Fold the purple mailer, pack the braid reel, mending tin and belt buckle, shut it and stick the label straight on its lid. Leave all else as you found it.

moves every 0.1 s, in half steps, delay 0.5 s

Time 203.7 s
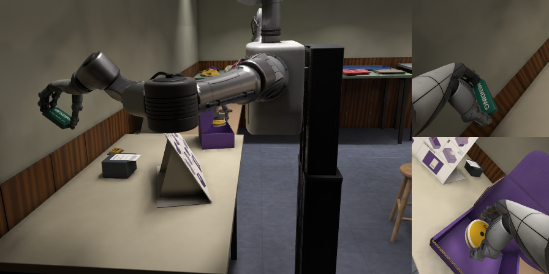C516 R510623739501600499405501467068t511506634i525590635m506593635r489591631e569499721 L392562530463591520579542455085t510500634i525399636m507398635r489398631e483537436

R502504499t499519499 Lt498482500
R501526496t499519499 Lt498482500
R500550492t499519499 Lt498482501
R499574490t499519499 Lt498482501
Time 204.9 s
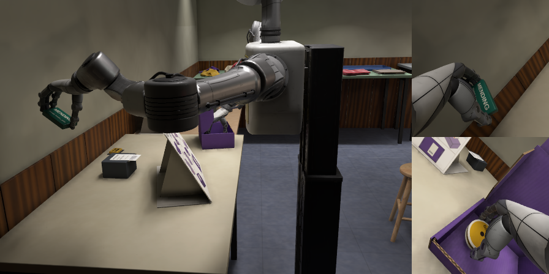C516 R509643736500600499405500467068t511506634i525590635m506593635r489591631e564514727 L392562530463591520579542455085t510500634i525399636m507398635r489398631e483537436

Rt499519499 Lt498482501
Rt499514500i499492500m500496500 Lt498482501
Rt500505500i500497500m500499500r500499500 Lt498481501
Rt500499500i500501500m500501500r500501500 Lt498481500
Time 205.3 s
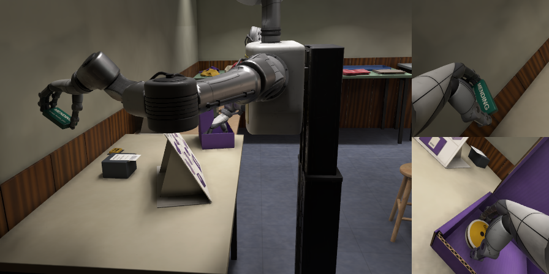C516 R509648736500600500405500467068t511506634i525590635m506593635r489591631e562518728 L392562530463591520579542455085t510500634i525399636m507398635r489398631e483537436

Lt498482500
Ri500501500m500501500r500501500 Lt497482500
Rt500499500i500501500m500501500r500501500 Lt497482500
Rt500498500i500503500m500504500r500503500 Lt497482500
Rt499494500i500509500m500508500r500509500 Lt497481500
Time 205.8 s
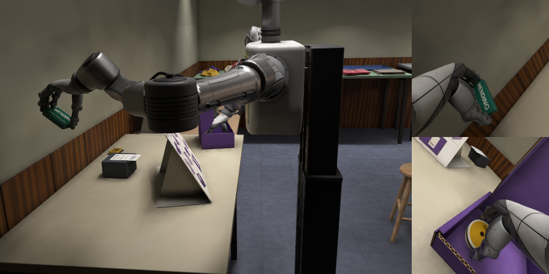C516 R509648736500600500405500467071t511505634i525590635m506593635r489591631e562518728 L392562530463591520579542455085t510500634i525399636m507398635r489398631e483537436

Rt499492500i499512500m500509500r500511500 Lt497481500
Rt499495500i499509500m500506500 Lt497482500
Rt500499500 Lt497482500
Rt500502500 Lt497482500
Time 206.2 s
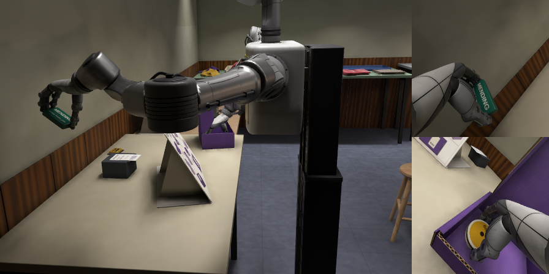C516 R509648736500600500405500467074t511503634i525593635m506595635r489593631e562518728 L392562530463591520579542455085t510500634i525399636m507398635r489398631e483537436

Lt497481500
Lt497481500
Lt497482500
Lt497482500
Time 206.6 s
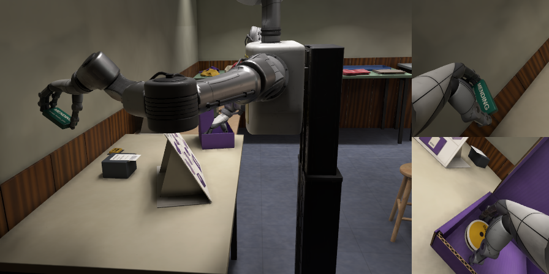C516 R509648736500600500405500467089t510498634i525604635m506604635r489604631e562518728 L392562530463591520579542455085t510500634i525399636m507398635r489398631e483537436

R501496498 Lt497482500
R502484499 Lt497481501
R502468499 Lt497481501
R502444501 Lt497481501
R503424503 Lt497482500
R514408511501498498500 Lt497482500
R528404517503496495500 Lt497482500
R546412522503492491500 Lt497482500
R560424526504486486500 Lt497481500
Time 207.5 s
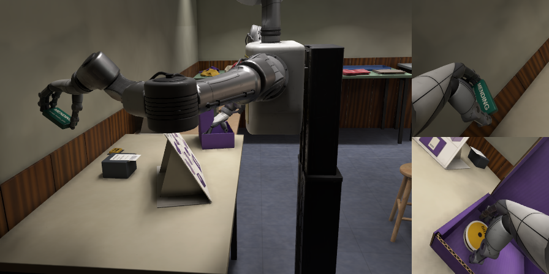C516 R509644736500600500405500467089t510498634i525604635m506604635r489604631e564513726 L392562530463591520579542455085t510500634i525399636m507398635r489398631e483537436

R567432528505484482500e508446471 Lt497481500
R566440520507484481500 Lt497482500
R558468485506482484500 Lt497482500
R546498445504480486500 Lt497482500
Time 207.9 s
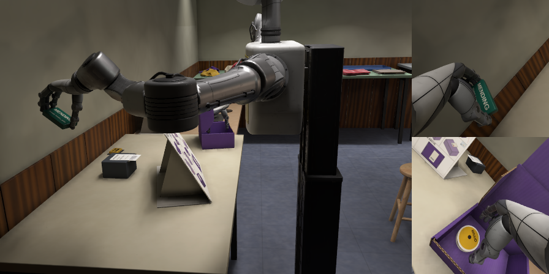C516 R513626739502600502406503466089t510498634i525604635m506604635r489604631e569498720 L392562530463591520579542455085t510500634i525399636m507398635r489398631e483537436

R530522418503480491500 Lt497481500
R517530409502482493500 Lt497481500
R498526407503484495500 Lt497481500
R476512411501486498500 Lt497482500r500504501
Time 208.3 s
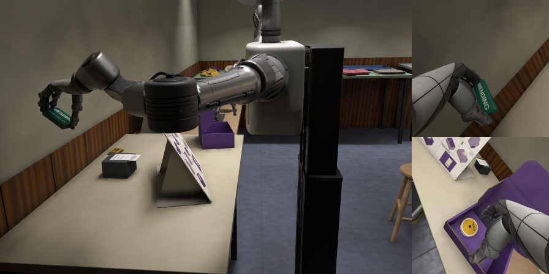C516 R526613744513599508412516456089t510498634i524604635m506604635r489604631e571488714 L392562530463591520579542455085t510500634i525399636m507398635r489398631e483537436

R448488423497494503500 Lt497482500
R428468440491504511500 Lt497482500
R414454455488508516500 Lt497481500r500503500
R409450460490508515500 Lt497481500
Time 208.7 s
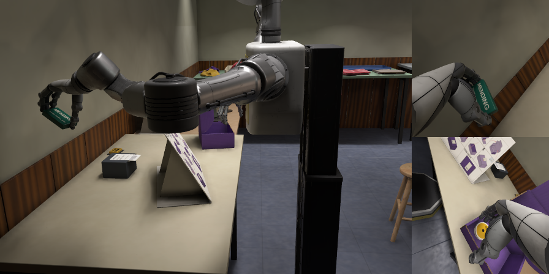C516 R530618726519597514420523444089t510498634i524604635m506604635r489604631e571486713 L392562530463591520579542455085t510500634i525399636m507398635r489398631e483537436

R408450463489508514500 Lt497481500
R406454465489508514500 Lt497482500
R403462468492510515500 Lt497482500r500504500
R400472471494514514500 Lt497482500
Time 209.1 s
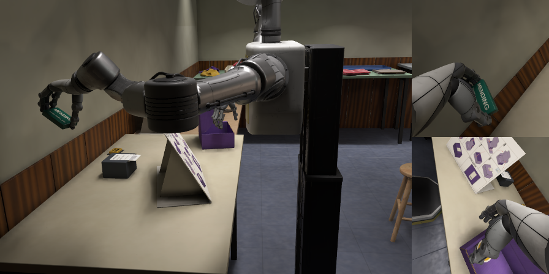C516 R519614714515598511420518443089t510498634i524604635m506604635r489604631e571485712 L392562530463591520579542455085t510500634i525399636m507398635r489398632e483537436

R398480474494524514500 Lt497481500
R400490479496532514500 Lt497481500
R399498482496536514500 Lt497481500
R397504482498538513500 Lt497481500
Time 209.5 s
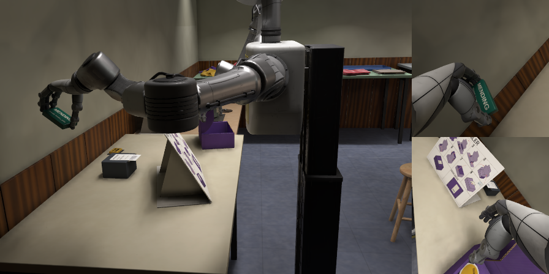C516 R499605706506600504416507447089t510498634i524604635m506604635r489604631e568485713 L392562530463591520579542455085t510500634i525399636m507398635r489398631e483537436

R393508484498538513500 Lt497482500
R388510487498536513500 Lt497481500
R387514492500536515500 Lt497481500
R389518497500536513500 Lt497481500
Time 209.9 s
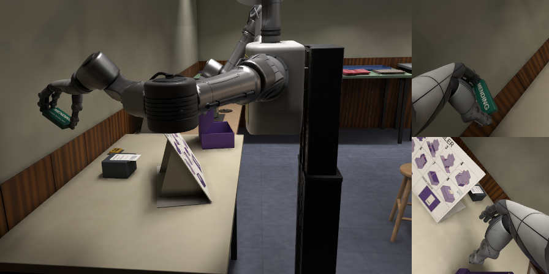C516 R475602700497600499406497465089t510498634i524604635m506604635r489604631e566496719 L392562530463591520579542455085t510500634i525399636m507398635r489398631e483537436

R391522505500530508500 Lt497481500m501506500
R391528513499524504500e412592507 Lt497481500
R394532521500516500500 Lt496481500
R395534527501514496500 Lt496481500
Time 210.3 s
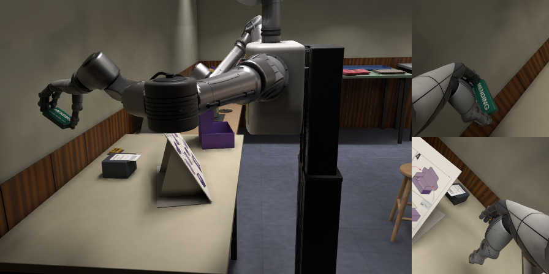C516 R456604698490600499401490487089t510498634i524604635m506604635r489604631e557516728 L392562530463591520579542455085t510500634i525399636m507398635r489398631e483537436

R397538532501512496500 Lt497481500
R400538536501510496500 Lt497481500
R401540538501510496500 Lt497481500
R400538536503510495500 Lt497481500m500506500
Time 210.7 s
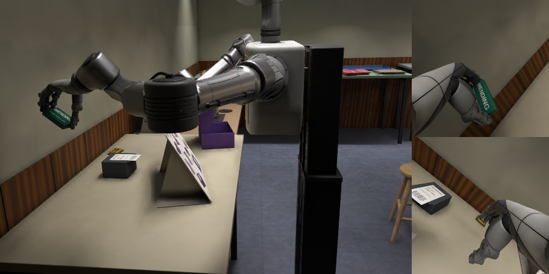C516 R431610701487599500401487508089t510498634i524604635m506604635r489604631e540533730 L392562530463591520579542455085t510500634i525399636m507398635r489398631e483537436

R400540536503510495500 Lt497481500
R404538535503510495500e399534448 Lt497481500
R415532531501510498500 Lt497481500
R433522526502508499500 Lt497481500i499507501
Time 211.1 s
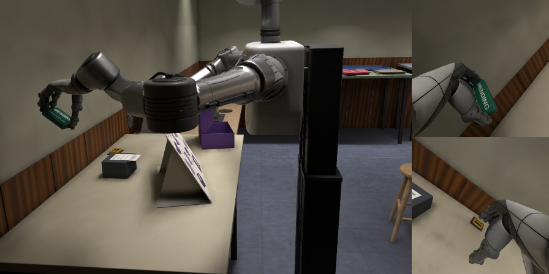C516 R410618708492600500402492515089t510498634i524604635m506604635r489604631e522544726 L392562530463591520579542455085t510500634i525399636m507398635r489398631e483537436

R463514515502504499500 L504498499t497481500
Lt497481500
Lt497482500
Lt497482500
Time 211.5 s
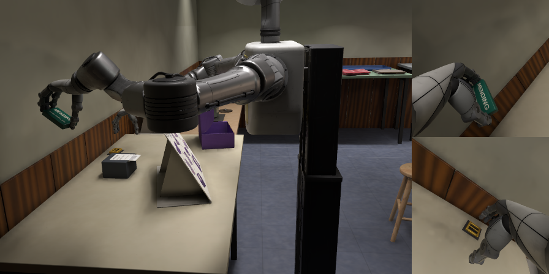C516 R390626715496600500403496522089t510498634i524604635m506604635r489604631e503551716 L392562530463591520579542455085t510500634i525399636m507398635r489398631e483537436

Lt497482500
Lt497481500m499506500
Lt497481500
R502500501 Lt497481500
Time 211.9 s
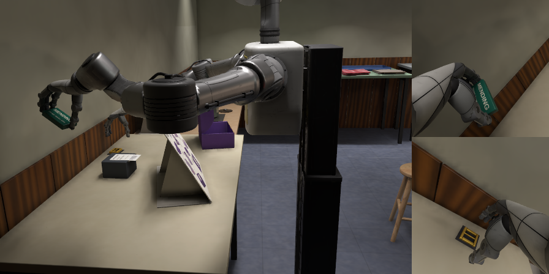C516 R385628716497600500403497524089t510498634i524604635m506604635r489604631e498553713 L392562530463591520579542455085t510500634i525398636m507398635r489398631e483537436

Lt497482500
R502498499 Lt497482500
Lt497482500
Lt496481500
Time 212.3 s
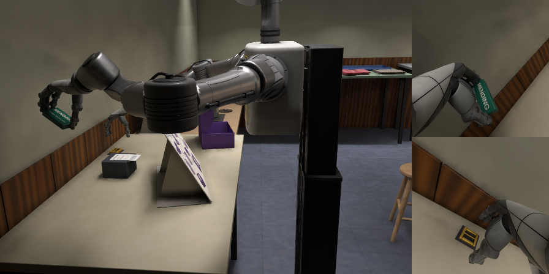C516 R385628717497600500403497524089t510498634i524604635m506604635r489604631e498553713 L392562530463591520579542455085t510500634i525398636m507398635r489398631e483537436

R500504500t501504500i500496500m500496500r500496500 Lt496481500
R496516499t501507500i500493500m500493500r500493500 Lt496481500
R494528500t502510500i500490500m500490500r500490500 Lt496481500
R492530500501498502500t500502500i500499500m500499500r500495500 Lt496481500
R492530500t500506500i500497500m500498500r500495500 Lt496481500i500507500
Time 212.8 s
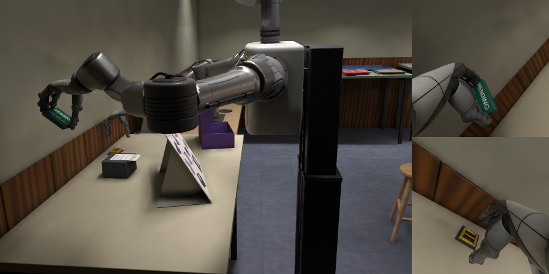C516 R385628717497600501403496524089t510498634i524604635m506604635r489604631e498554713 L392562530463591520579542455085t510500634i525398636m506398635r489398631e483537436

R492528500t500501500m500499500r500499500 Lt496481500
R492530500t501504500i500495500m500495500r500497500 Lt496481500
R492530500t500503500i500495500m500495500 Lt496481500i500507501
R494532500t500505500i500497500m500499500 Lt496481500
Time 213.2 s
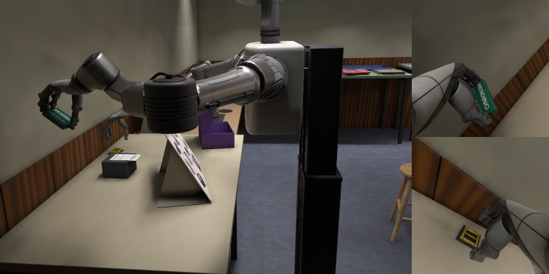C516 R383634717496600501403496523074t511506634i524597635m506597635r489595631e496557710 L392562530463591520579542455085t510500634i525398636m506398635r489398631e483537436

R496530499t501512500i500494500m500497500 Lt496481500m501506500
R498530499t500501500i500499500m500499500 Lt496481500
R502530499t500497500 Lt496481500
R504524499t499494500 Lt496481500r501505501
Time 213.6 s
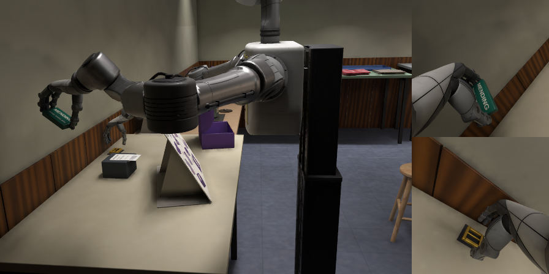C516 R381640717496600500403496523067t512509634i524592635m506593635r489592631e492561707 L392562530463591520579542455085t510500634i525398636m506398635r489398631e483537436

Lt496481500
R502500499 Lt496481500r500504501
Lt496481500r500503500
Lt496481500m499506500
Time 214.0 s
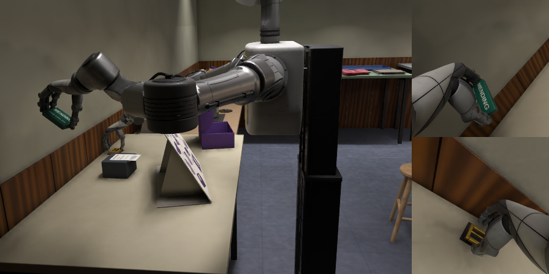C516 R380647717496600500403496523060t513514634i524589635m506591635r489592631e490566703 L392562530463591520579542455085t510500634i525398636m507398635r489398631e483537436

Rt501504500i500497500m500496500r500496500 Lt496481500
Rt501505500i500495500m500495500r500495500 Lt496482500
Rm500495500r500495500 Lt496482500r500504500
Rt501505500i500495500m500495500r500495500 Lt496481500
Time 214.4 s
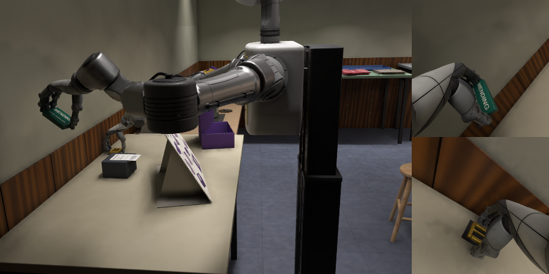C516 R380648717496600501403496523063t512511634i524590635m506591635r489592631e490567702 L392562530463591520579542455085t510500634i525398636m507398635r489398632e483537436

Rt501504500i500495500m500495500r500495500 Lt496481500
Rt501504500i500495500m500495500r500495500 Lt496481500
Rt501504500i500495500m500495500r500495500 Lt496481500m500506500
Rt501504500i500495500m500495500r500495500 Lt496481500
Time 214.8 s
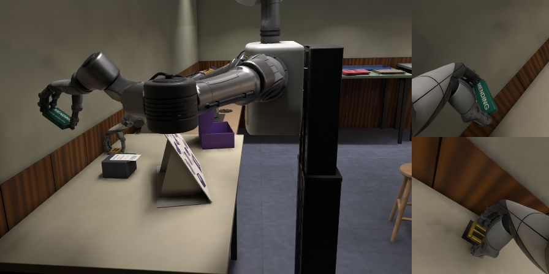C516 R380648717496600501403496523056t513514634i524586635m506587635r489587631e490567702 L392562530463591520579542455085t510500634i525398636m507398635r489398631e483537436

Rt501504500i500495500m500495500r500495500 Lt496481500
Rt501504500i500495500m500499500r500495500 Lt496481500
Rt500501500i500499500m500499500r500495500 Lt496481500
Rt500507499i500497499m500498499r500499500 Lt496481500
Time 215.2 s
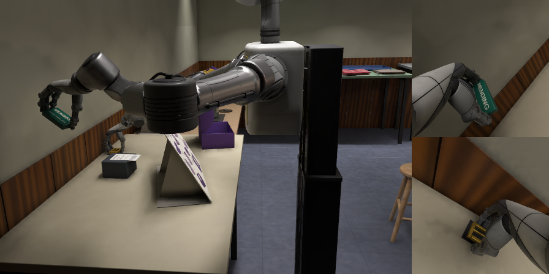C516 R380648717496600501403496523046t513518634i524580635m506581635r489582631e490567702 L392562530463591520579542455085t510500634i525398636m507398635r489398631e483537436

Rt501514498i500493499m500496499r500498500 Lt496481500
Rt501519496i499491497m500495498r500497499 Lt496481500
Rt501518497i499491498m500494498 Lt496481500
Rt501518497i499490498m500492498 Lt496481500
Rt501518497 Lt496481500
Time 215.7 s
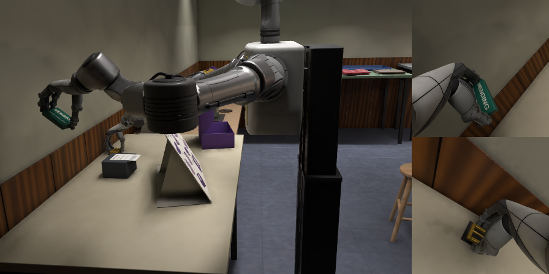C516 R380648717496600501403496523040t514521634i524576635m506578635r489577631e490567702 L392562530463591520579542455085t510500634i525398636m507398635r489398631e483537436

Rt501518497 Lt496481500
Rt501518497 Lt496481500
R506486498t501518497 Lt496481500
R512462499t501518497 Lt496481500
R516432497t501519496m500493498e518458532 Lt496481500
R520410496t501519496r500498500e526442538 Lt496481500
R523400493t501519496e528438538 Lt496481500
R526398490500500500500t501519496 Lt496481500
R527402486501496502500t501518497r500497499 Lt496481500
